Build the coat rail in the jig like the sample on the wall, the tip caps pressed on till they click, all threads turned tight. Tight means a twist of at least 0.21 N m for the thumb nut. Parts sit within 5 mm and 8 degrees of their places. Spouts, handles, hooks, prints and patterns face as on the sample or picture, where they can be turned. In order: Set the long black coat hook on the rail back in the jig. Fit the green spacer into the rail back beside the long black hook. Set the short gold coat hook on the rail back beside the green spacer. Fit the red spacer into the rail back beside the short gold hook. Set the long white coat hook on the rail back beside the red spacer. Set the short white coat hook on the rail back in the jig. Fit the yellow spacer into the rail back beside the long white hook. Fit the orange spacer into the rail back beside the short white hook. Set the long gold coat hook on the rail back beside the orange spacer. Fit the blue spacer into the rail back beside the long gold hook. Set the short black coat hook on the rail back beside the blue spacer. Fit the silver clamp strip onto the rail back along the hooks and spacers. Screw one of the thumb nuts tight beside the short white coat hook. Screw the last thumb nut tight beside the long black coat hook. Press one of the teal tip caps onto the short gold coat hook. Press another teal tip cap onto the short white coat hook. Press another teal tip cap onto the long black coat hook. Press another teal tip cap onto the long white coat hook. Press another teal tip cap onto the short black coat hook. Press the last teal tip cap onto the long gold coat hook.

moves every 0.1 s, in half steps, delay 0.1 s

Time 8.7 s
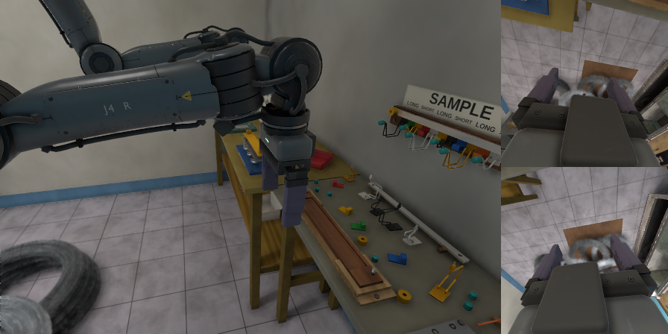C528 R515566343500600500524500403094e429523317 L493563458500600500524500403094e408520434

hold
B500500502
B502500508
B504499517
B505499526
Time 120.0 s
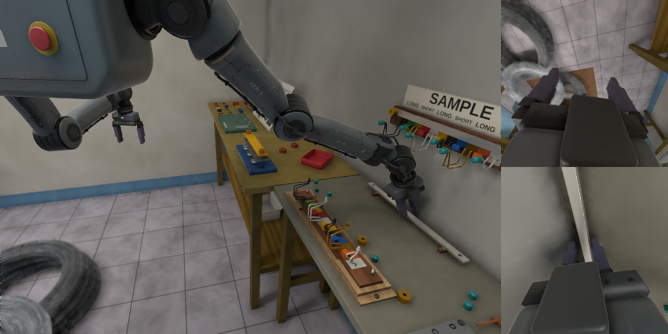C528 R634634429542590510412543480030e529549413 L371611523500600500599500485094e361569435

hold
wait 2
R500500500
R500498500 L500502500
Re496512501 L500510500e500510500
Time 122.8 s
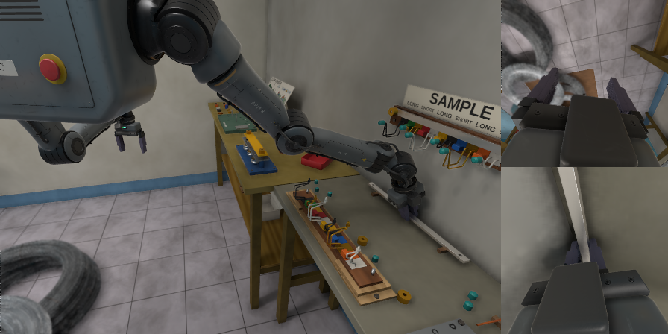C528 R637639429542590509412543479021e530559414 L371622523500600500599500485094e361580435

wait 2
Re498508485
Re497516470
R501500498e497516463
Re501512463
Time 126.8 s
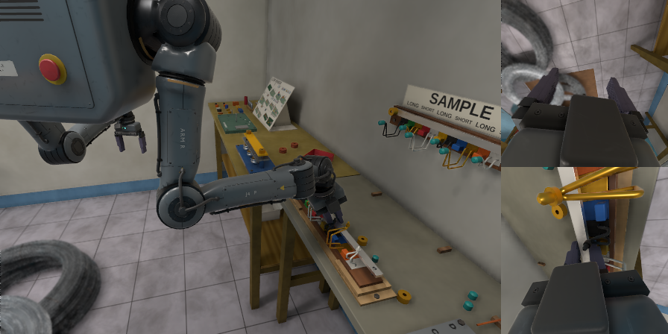C528 R568633411539592510411540479021e466582369 L371622523500600500599500485094e361580435

R500506500495500515500
R500506500497500518500
R500506500497500516500
R499504502496500511500
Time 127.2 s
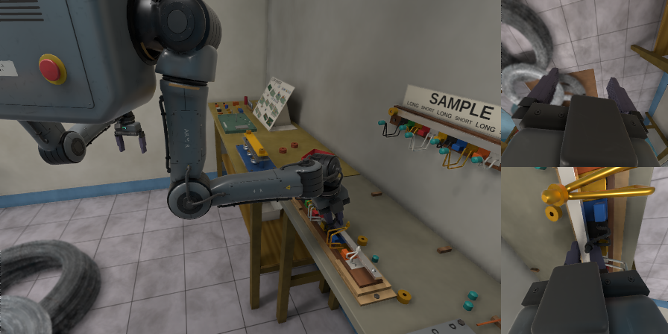C528 R568634412528596507407529477021e469584382 L371622523500600500599500485094e361580435

hold
R500500500499500502500
hold
hold
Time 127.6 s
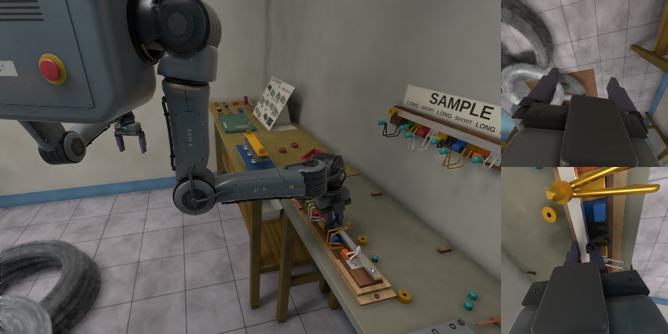C528 R568634412525597506406526477021e470585384 L371622523500600500599500485094e361580435

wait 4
R500500500500500500510
R500500500500500500504
hold
hold
hold
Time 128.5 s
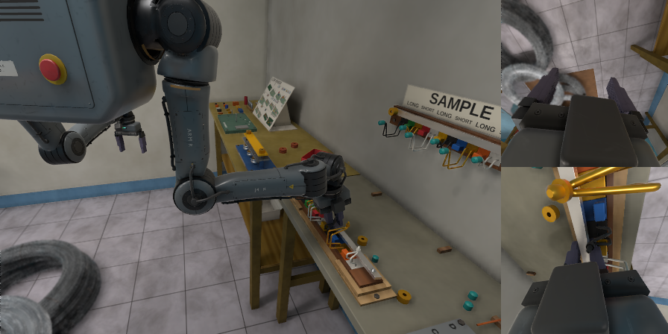C528 R568634412525597506406526477027e470585384 L371622523500600500599500485094e361580435

hold
R498494499
R494480498
R492466498
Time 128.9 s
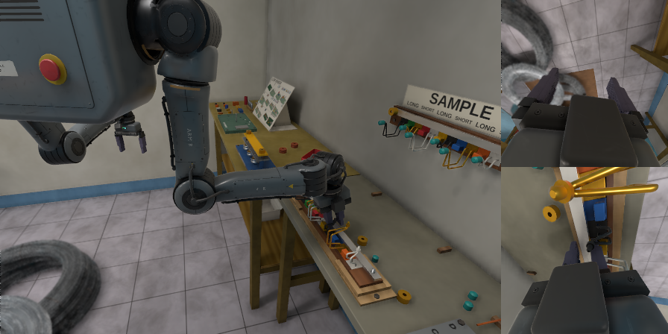C528 R567632411525597507406526477025e469585386 L371622523500600500599500485094e361580435

R489458496
R489454496500500500513
R489452496
R490450493496494499500e498494554
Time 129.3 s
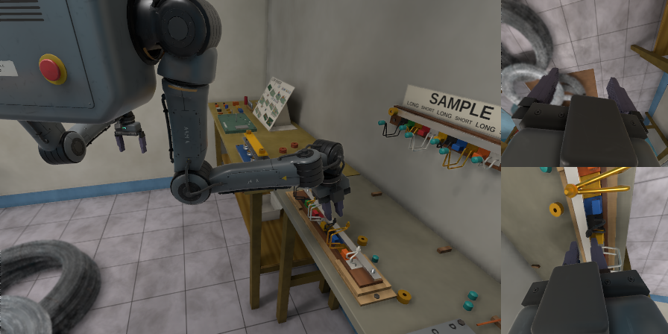C528 R565622411525597507406526477025e466584397 L371622523500600500599500485094e361580435

R494446486492484498500e505492558
R506446475485466495500
R520454462476444495500
R532464449468430494500
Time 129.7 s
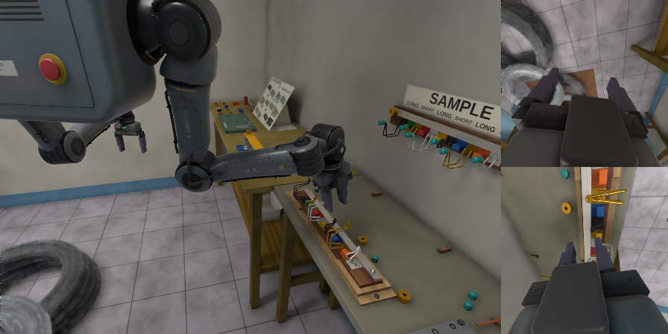C528 R566611405527596503417525450038e470583408 L371622523500600500599500485094e361580435

R539476447464422493500
R542486446464420495500e551502491
R541492448465420498500
R541496450464418501500
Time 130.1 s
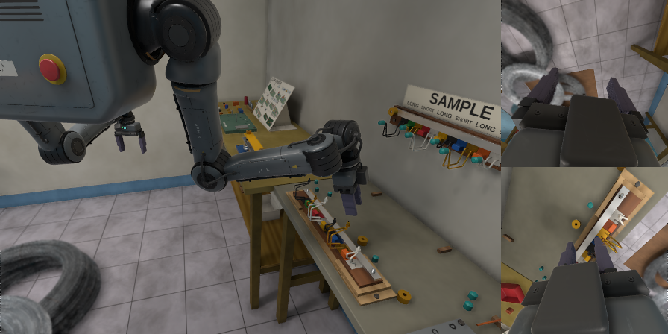C528 R575607394532595495462508408038e481583406 L371622523500600500599500485094e361580435

R539502449465416506500
R534506450466416508500e546496481
R530510451469414511500e539496476
R527512452471412514500e538494478
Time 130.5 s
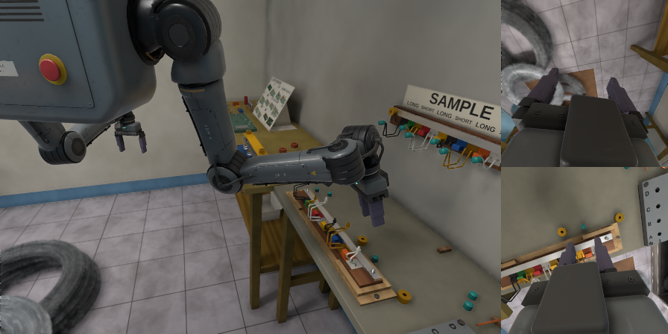C528 R583608382530595491526483405038e491582402 L371622523500600500599500485094e361580435

R526514451474412517500e541492481
R523518453476412518500e541492481
R520520456480412519500e541490481
R516522455483412520500e542488480
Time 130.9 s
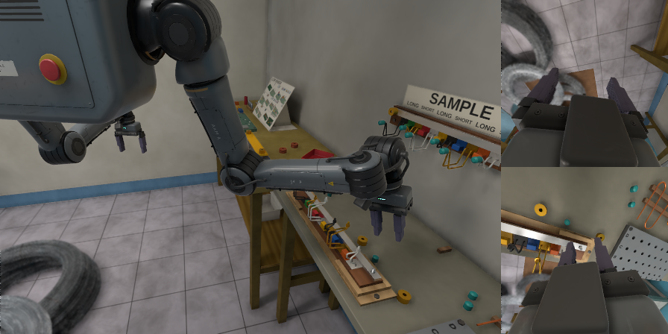C528 R588612372523597492581477446038e500580398 L371622523500600500599500485094e361580435

R516524455487410521500e541486475
R514528456490410520500e541486469
R514532456492410519500e540484460
R513536458495412517500e536484451
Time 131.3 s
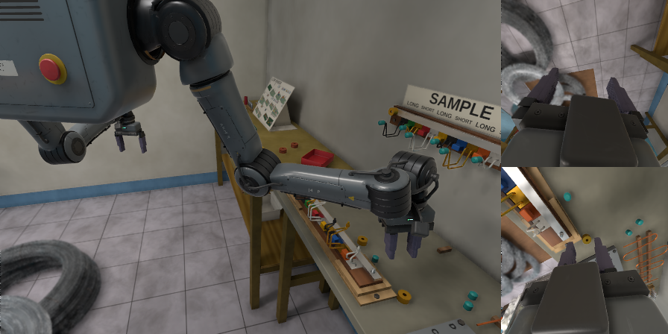C528 R591619362511599497599489512038e510577391 L371622523500600500599500485094e361580435

R513542458497416516500e534482439
R513548464500426515500e526480431
R510552474501442511500e516480428
R505546483502462507500e509484438
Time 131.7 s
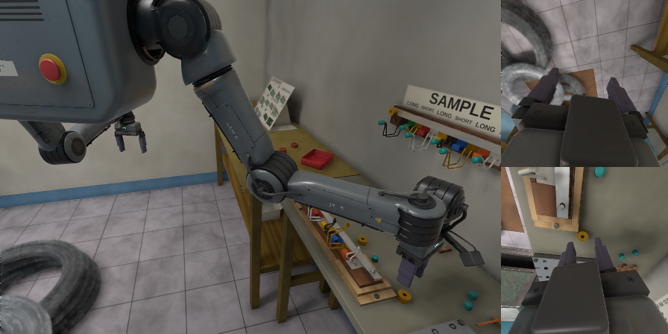C528 R594629355501600499578500563038e516572376 L371622523500600500599500485094e361580435

R500536492501482503500e500490458
R501522498
hold
hold
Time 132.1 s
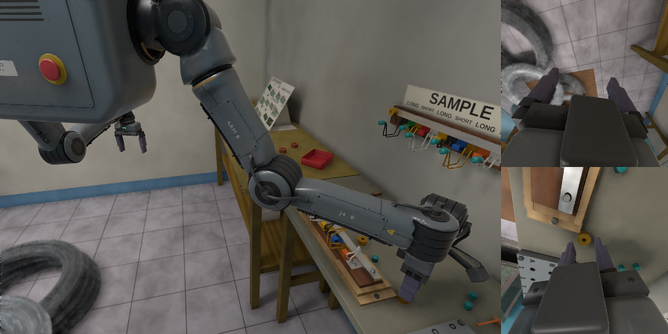C528 R594635353500600500572500569038e516571370 L371622523500600500599500485094e361580435

hold
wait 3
R500500500500498500500
hold
R500500500500500500500
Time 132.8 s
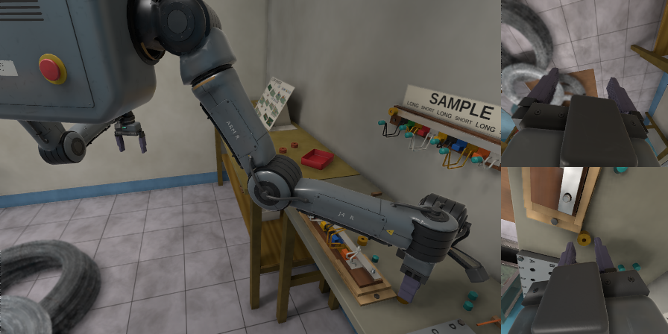C528 R594635353500600500572500569038e516571370 L371622523500600500599500485094e361580435

hold
R500502500
R500514500
R500526500
R500528500
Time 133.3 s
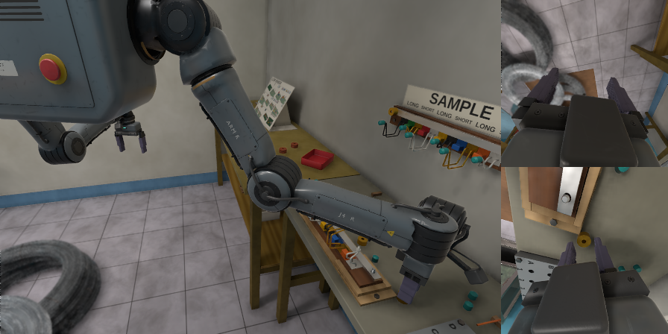C528 R594638353500600500572500569038e515571368 L371622523500600500599500485094e361580435

R500524500
R500512500
hold
R500500500
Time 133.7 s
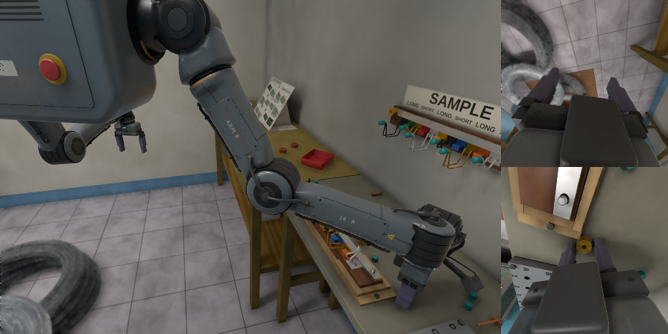C528 R594641353500600500572500569038e514571366 L371622523500600500599500485094e361580435

R500500500500500500462
hold
R500500500
hold
hold
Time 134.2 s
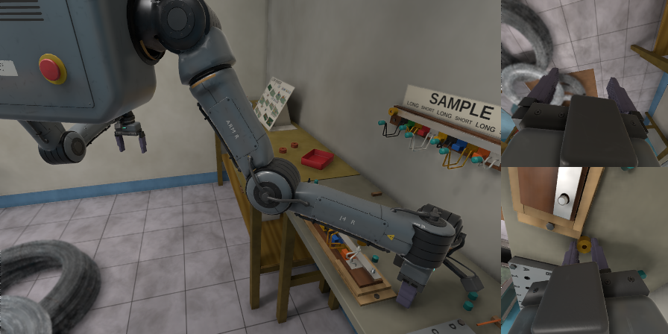C528 R594641353500600500572500569025e514571366 L371622523500600500599500485094e361580435

hold
R500498500
R500488500
R499476502500498500500
R491458510501496498500
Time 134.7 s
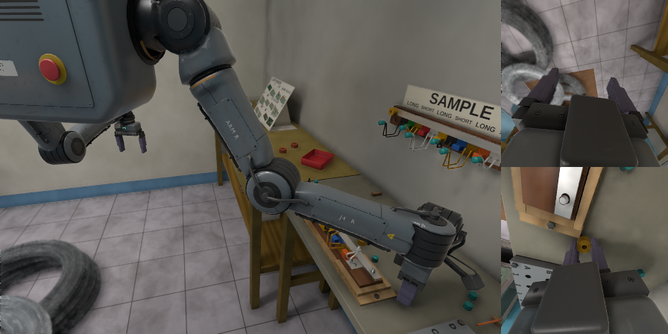C528 R594638353500600500572500570025e515571367 L371622523500600500599500485094e361580435

R480444517501494498500e493524575
R459450531501488498500e477532608
R442464545500480500500e463530614
R444480545499476502500e462522589
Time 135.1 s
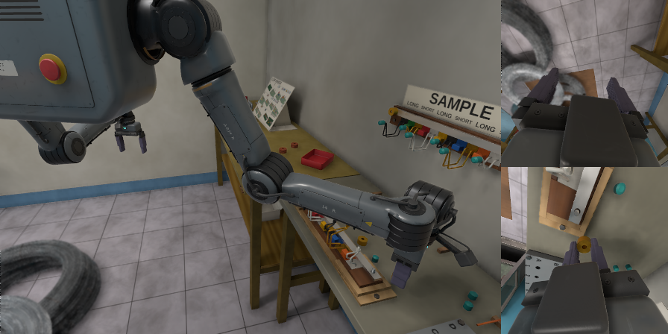C528 R586628360502600501565498576025e510577388 L371622523500600500599500485094e361580435

R457492537499476504500e470514558
R476502524499484504500e477508526
R490510514499490502500e484506503
hold
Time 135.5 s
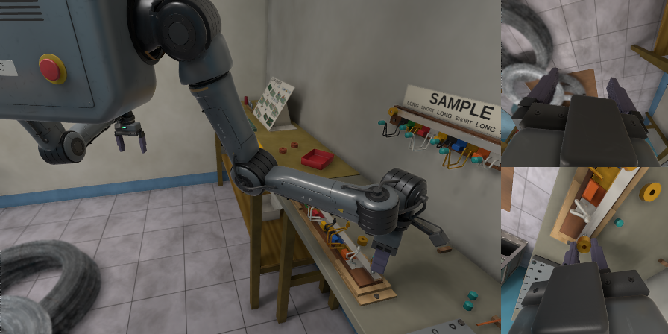C528 R580628366500600500554500584025e504579395 L371622523500600500599500485094e361580435

hold
hold
hold
R500500500
R500502500 L500496500
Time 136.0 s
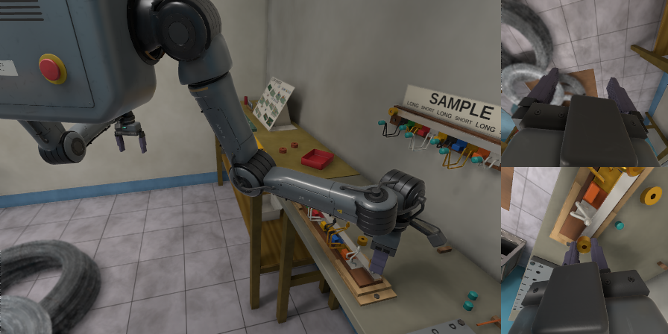C528 R579628366500600500554500584025e504579395 L371622523500600500599500485094e361580435

Re495492488 L500490500e500490500
Re491484481 L500482500e500480500
Re489478474 L500476500e498474499
R500502500e487474469 L500472500e500470500
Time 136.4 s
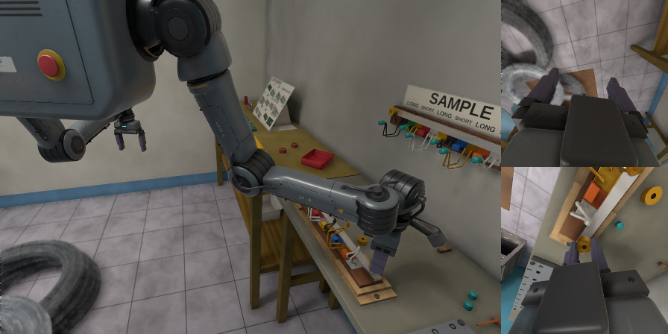C528 R580628366500600500554500584025e503576391 L371619523500600500599500485094e361576435

Re486470464 L500466500e500464500
Re485466460 L500462500e500462500
Re485462460 L500462500e498460499
Re489460461 L500462500e498460499
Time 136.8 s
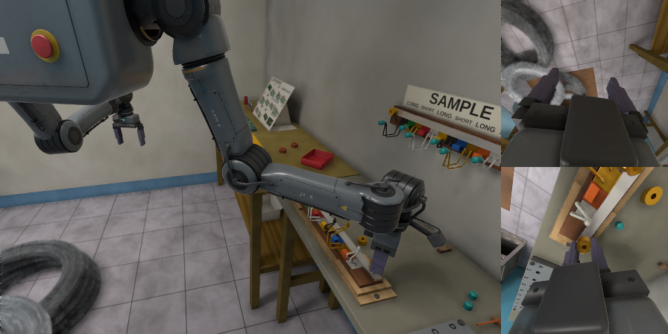C528 R580628366500600500554500584025e500569383 L371611523500600500599500485094e361568435

Re490460464 L500464500e500462500
Re493462469 L500466500e500466500
Re495468475 L500470500e500470500
R500498500e497474482 L500476500e500476500
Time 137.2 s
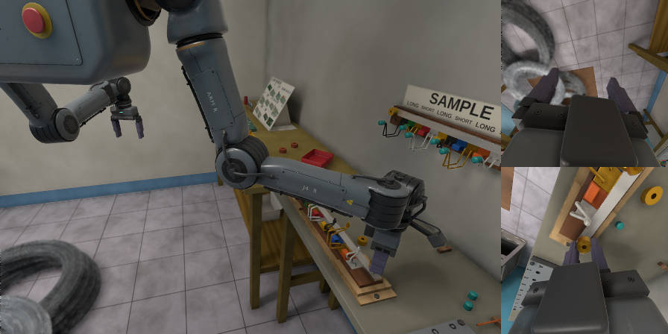C528 R580628366500600500554500584025e498560376 L371603523500600500599500485094e361560435

Re497480489 L500482500e500482500
L500488500e500488500
hold
hold
